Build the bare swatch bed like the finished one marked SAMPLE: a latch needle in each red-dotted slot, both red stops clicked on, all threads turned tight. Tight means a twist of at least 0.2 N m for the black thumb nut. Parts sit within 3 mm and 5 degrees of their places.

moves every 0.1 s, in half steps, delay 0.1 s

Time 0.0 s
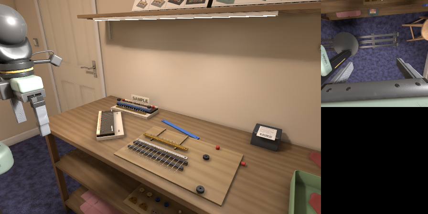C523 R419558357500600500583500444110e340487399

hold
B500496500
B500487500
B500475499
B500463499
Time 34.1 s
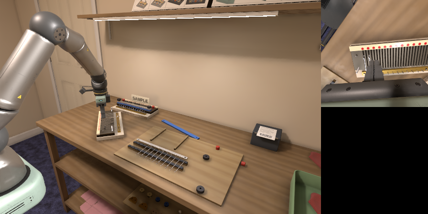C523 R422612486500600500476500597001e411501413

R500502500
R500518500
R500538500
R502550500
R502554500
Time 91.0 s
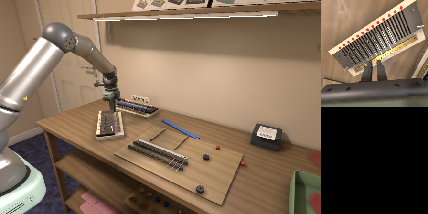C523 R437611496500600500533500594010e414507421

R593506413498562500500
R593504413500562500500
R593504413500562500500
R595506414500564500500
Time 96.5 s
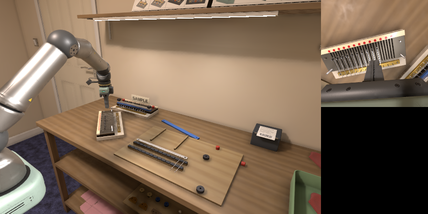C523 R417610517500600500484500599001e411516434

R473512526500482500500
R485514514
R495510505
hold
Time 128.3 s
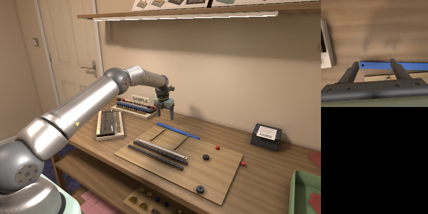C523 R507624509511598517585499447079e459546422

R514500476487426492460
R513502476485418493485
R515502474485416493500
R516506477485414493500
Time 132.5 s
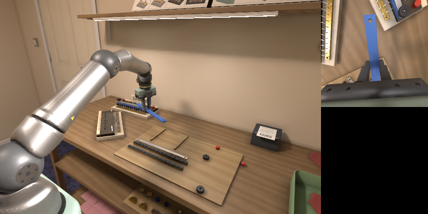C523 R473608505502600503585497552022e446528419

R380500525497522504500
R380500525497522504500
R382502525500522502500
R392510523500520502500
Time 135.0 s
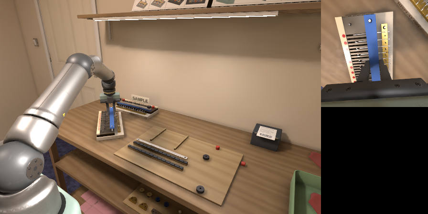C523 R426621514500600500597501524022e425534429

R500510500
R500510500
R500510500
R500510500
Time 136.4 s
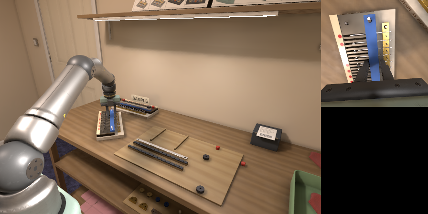C523 R426625514500600500597500524029e425535430

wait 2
R500486500
R502468498
R510444492500496500500
R522428480500490500500
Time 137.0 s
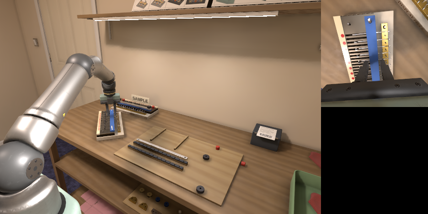C523 R427619514500600500597500525029e426532428

R544424457500484500500
R566434437500480500500
R583452424500480500500
R588472418498478500500
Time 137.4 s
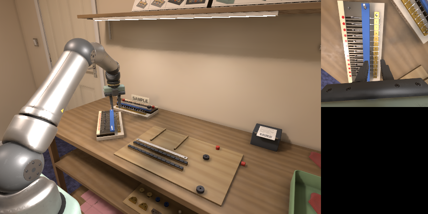C523 R440605501500600501592500538029e433517416

R591484415498478500500
R591486415500478500500
R591486415500478500500
R593488415498478500500
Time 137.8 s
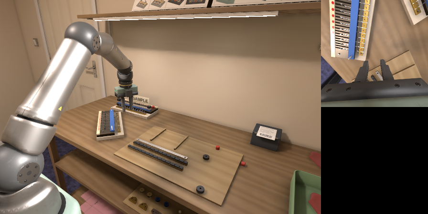C523 R460601483500600501585500553029e442506402

R593488415498478500500
R591488415500478500500
R591488413500478500500
R591488415500478500500
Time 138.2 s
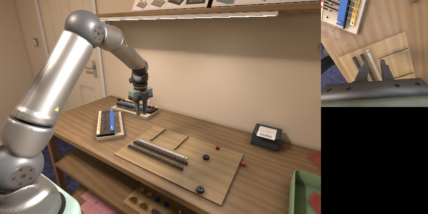C523 R481599464500600500574500567029e449501389

R590488417500478500500
R590488417498480500500
R583488424498480500500
R571492434500482500500
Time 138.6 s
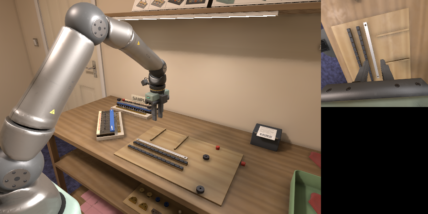C523 R500596446500600500562500578029e455498378

R559494446500486500500
R547494456498490500500
R532496469498494500500
R520498481500496500500
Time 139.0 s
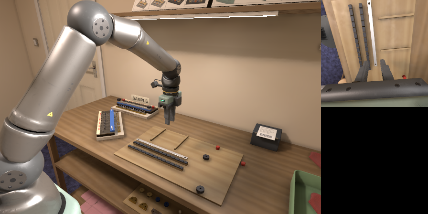C523 R511595436500600500556500583029e458498373

R510498492
hold
hold
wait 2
R495510503e507502497
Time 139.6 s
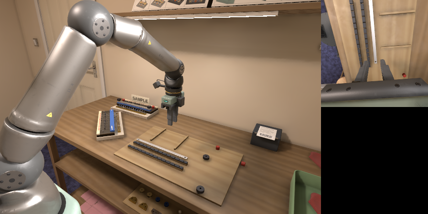C523 R512595435500600500555500584029e458498373

R491522506
R484538511
R474554518
R467570523
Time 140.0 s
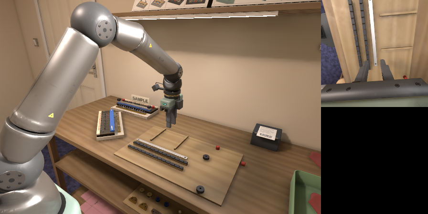C523 R509601437500600500555500584029e460500375

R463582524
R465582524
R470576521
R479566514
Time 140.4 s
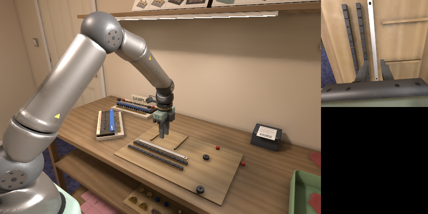C523 R502618442500600500555500583029e463506382

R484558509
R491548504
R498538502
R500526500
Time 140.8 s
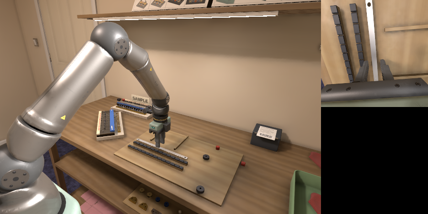C523 R499630444500600500555500583029e466510387

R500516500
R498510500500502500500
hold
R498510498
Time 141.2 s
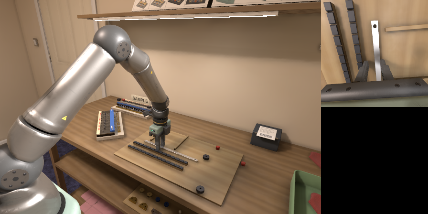C523 R499632444501600501556499583029e466511387

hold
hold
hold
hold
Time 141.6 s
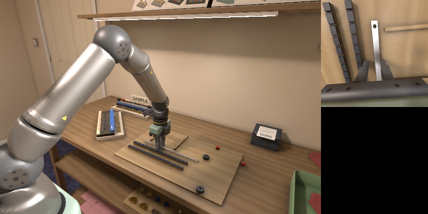C523 R499632444501600501556499583029e466511387

hold
R497496495
R501480494
R523460488
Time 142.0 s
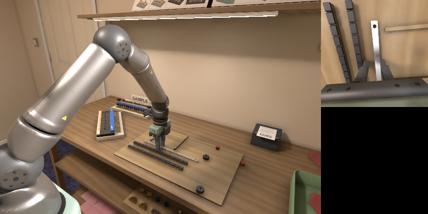C523 R499631444500600500556500583029e466510386

R545450474
R568462462
R579480457
R572494460
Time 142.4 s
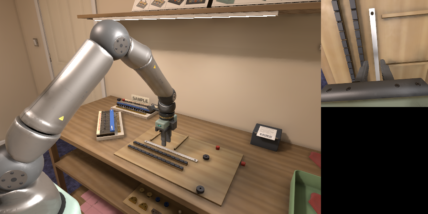C523 R510623438500600500556500583029e469509379

R557498468
R538500479
R525500486
R511500494
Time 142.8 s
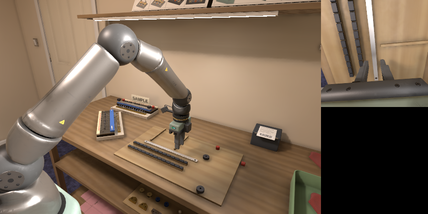C523 R521622431500600500556500583029e473511376

hold
R500500500
hold
hold
R491502506
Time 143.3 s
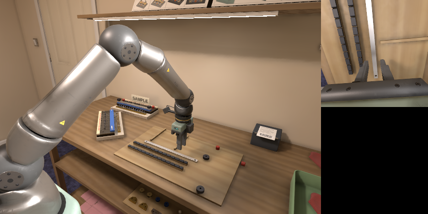C523 R522622431500600500556500583029e473511376

R479504514
R461506525
R447512533
R447520535
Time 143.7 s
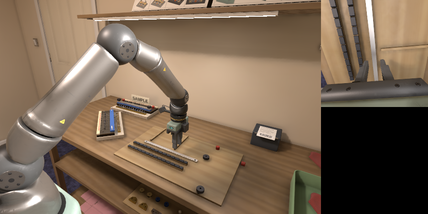C523 R514624436500600500556500583029e470510379

R454530530
R470536519
R486536508
R498528502
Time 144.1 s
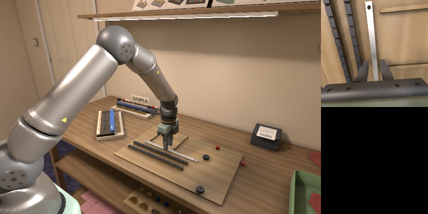C523 R508631440500600500556500583029e470512384

R500518500
R500508500
hold
R500500500
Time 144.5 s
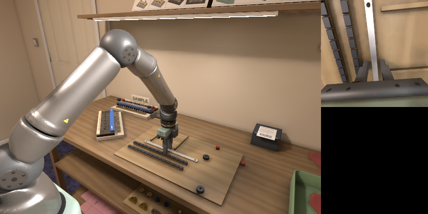C523 R508633440500600500556500583029e471513385

hold
R500500500500500500471
hold
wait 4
R500486500
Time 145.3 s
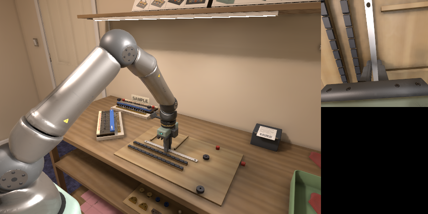C523 R507633440500600500556500583013e471513385

R500468500
R498444502500502500500
R493426507500506500500
R471416525500512500500
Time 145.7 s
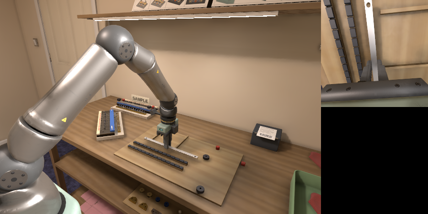C523 R507624441500600500557500582013e466508382

R447418545500518500500
R426440562498522500500
R416466572498524500500
R410486579500522500500
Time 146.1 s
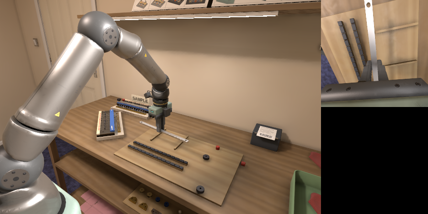C523 R494609451500600500568500573013e455502386

R406496581500522500500
R406500581500524500500
R408498581502522500500
R408498579502522502500
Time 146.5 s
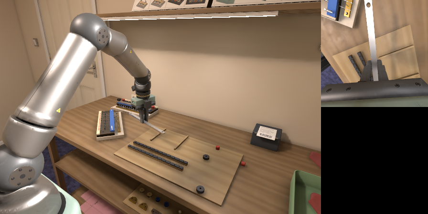C523 R474608469501600499580500560013e447505396

R406500579500522502500
R406500579500522500500
R406500579500524498500
R408502579500524500500
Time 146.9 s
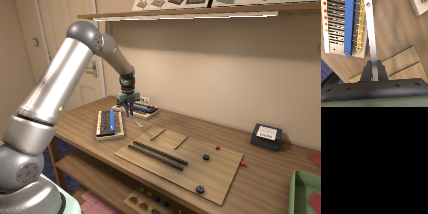C523 R453608486500600500589500545013e438510408

R411504577502522500500
R420508569502520500500
R428514560500516500500
R447526547500510500500
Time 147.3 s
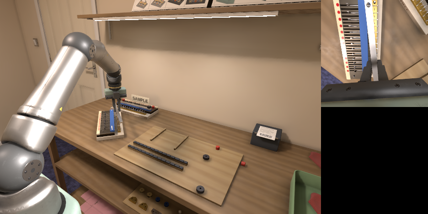C523 R434609502500600500595500530013e429519419

R464532532502506500500
R483528515
R493520505
R500512502
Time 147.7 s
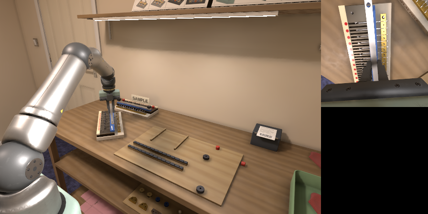C523 R427615508500600500597500526013e426525423

R500504500
hold
hold
hold
